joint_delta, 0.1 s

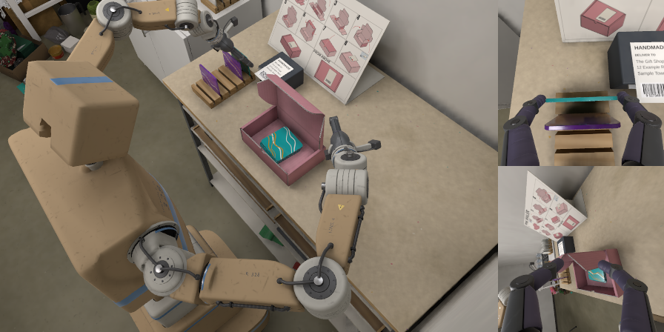R joints 108 53 -99 95 -37 15 -97, 552 -196 1078, 49 65 -58, -22 -55 -81, 53, tips 0 -35 146, 0 35 146. L joints 110 32 -124 68 -49 4 -138, 621 349 943, 50 1 -87, 2 -100 0, 112, tips 0 65 146, 0 -64 146. Torso joints 472. Base. Camera 60 -624 1968, 25 48 -84, 79 -60 -11

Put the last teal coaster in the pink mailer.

R500500500500500500500501t500500500i500500500 L489503499503510492501500t500501500i500500500 B500500500
